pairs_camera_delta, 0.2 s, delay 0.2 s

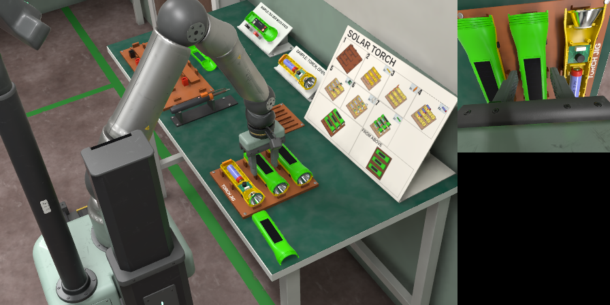R 94 36 1701, 9 75 66, -88 36 -29, 52. Camera 1206, -9 -75 -66

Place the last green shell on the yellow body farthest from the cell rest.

position x=-1 y=-6 z=-28 rotation rx=+0.0 ry=+0.2 rz=+0.1
